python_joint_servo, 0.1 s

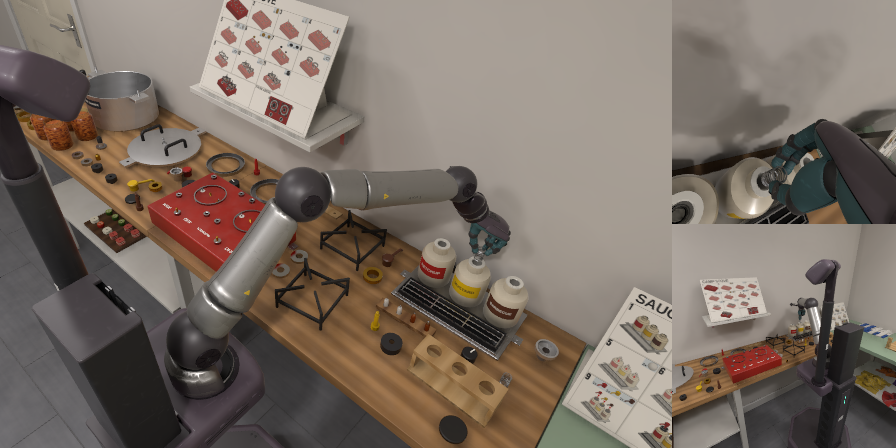R joints 17 42 -13 58 -5 46 23, 681 -300 180, 0 0 -100, 71 -71 0, 13, tips 15 31 124, 24 59 126, 6 60 125, -10 43 56, -22 42 51. Torso joints 616. Base. Camera -200 -519 942, 60 46 -65, 64 -77 5
arm.servo_j([0.295, 0.729, -0.229, 1.011, -0.085, 0.808, 0.405])
arm.gripper.move(0.013)
arm.move_thumb(0.015, 0.031, 0.124)
arm.move_index(0.024, 0.059, 0.126)
arm.move_middle(0.006, 0.060, 0.125)
arm.move_ring(-0.010, 0.043, 0.056)
arm.move_little(-0.022, 0.042, 0.051)
torso.move(0.616)
base.move(0.000, 0.000, 0.000)

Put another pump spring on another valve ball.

arm.servo_j([0.294, 0.730, -0.231, 1.017, -0.087, 0.799, 0.409])
arm.gripper.move(0.001)
arm.move_thumb(0.016, 0.044, 0.121)
arm.move_index(0.023, 0.052, 0.124)
arm.move_middle(0.006, 0.055, 0.123)
arm.move_little(-0.021, 0.041, 0.051)
